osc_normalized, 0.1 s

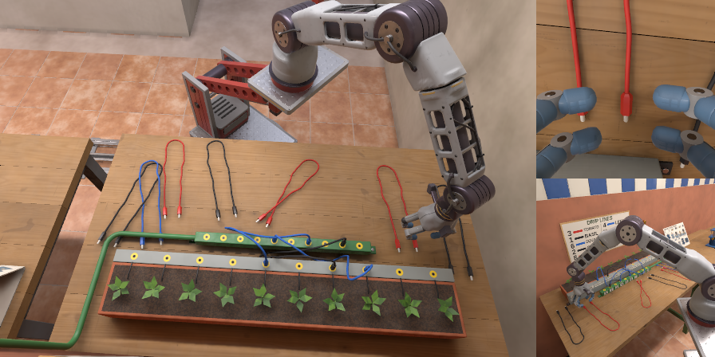R 918 -168 58, 0 0 -100, 68 74 0, 40, tips 18 -28 131, 18 28 131, -18 28 130, -18 -28 131. Base. Camera 810 -716 939, -33 36 -87, 72 69 1

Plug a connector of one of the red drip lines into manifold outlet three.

[0.006, 0.002, -0.043, 0.000, -0.001, -0.015, 0.55, 0.000, 0.013, 0.000, 0.000, -0.019, 0.000, 0.000, -0.025, 0.000, 0.000, 0.019, 0.000, 0.000, 0.000, 0.000]
